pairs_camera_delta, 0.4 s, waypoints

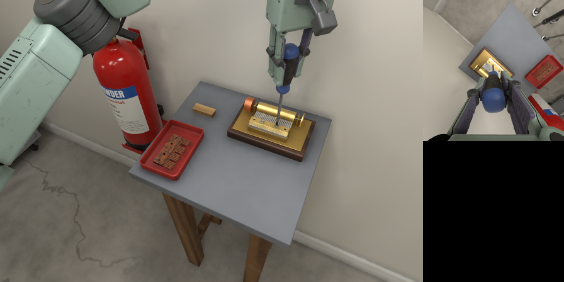R 138 -133 514, 6 62 79, -96 24 -12, 28. Base. Camera 547, -5 -62 -78

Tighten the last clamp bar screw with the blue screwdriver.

position x=+1 y=+0 z=+3 rotation rx=+2.4 ry=+33.1 rz=+42.3 grip=-28 | base forward=+0 left=+0 turn_left=+0.0
